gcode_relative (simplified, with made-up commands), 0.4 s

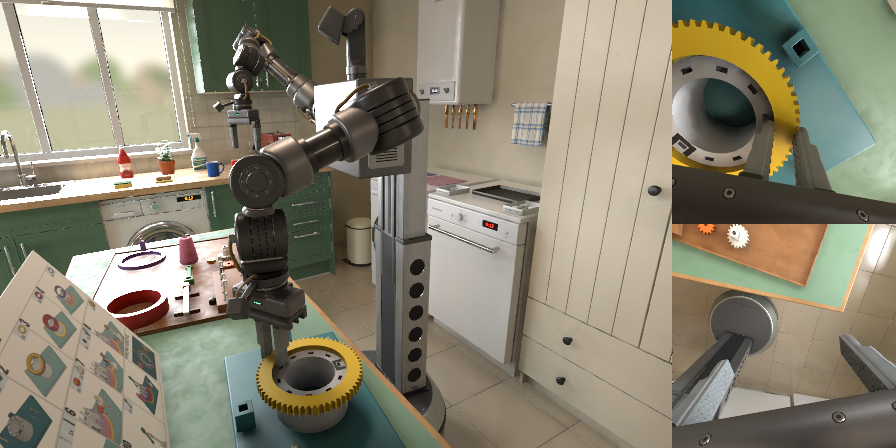R 373 -228 346, 0 0 -100, 50 -87 0, 110. L 494 608 90, 0 -1 -100, 61 -79 0, 20. Base. Camera 586 1148 482, -35 -89 -31, -93 37 -4

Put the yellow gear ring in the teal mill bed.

T2 G91 G1 X-2.3 Y3.3 Z-1.2 A0.0 B0.0 C0.0 S0.0
